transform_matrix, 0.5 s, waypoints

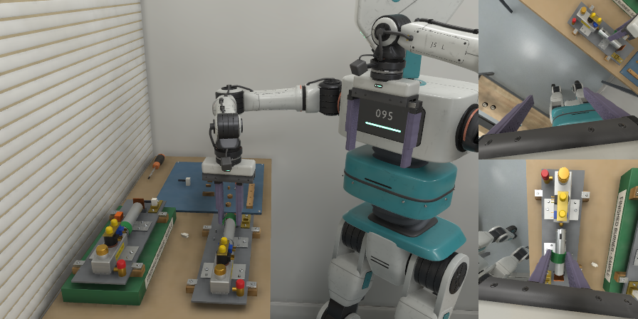R 470 -220 94, -1 0 -100, 63 -77 -1, 36. L 291 78 324, 0 0 -100, 0 -100 0, 128. Base. Camera 1098 562 664, -60 -71 -37, -76 65 0
right matrix: 0.775 0.632 -0.013 0.470 0.632 -0.775 -0.002 -0.220 -0.011 -0.007 -1.000 0.094; gripper: 0.036
left matrix: 1.000 0.000 0.001 0.291 0.000 -1.000 0.001 0.078 0.001 -0.001 -1.000 0.324; gripper: 0.128
base: 0.000 0.000 0.000

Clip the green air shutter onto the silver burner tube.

right matrix: 0.703 0.712 0.000 0.504 0.712 -0.703 0.001 -0.193 0.001 -0.001 -1.000 0.072; gripper: 0.026
left matrix: 1.000 0.000 0.000 0.292 0.000 -1.000 0.000 0.078 0.000 0.000 -1.000 0.323
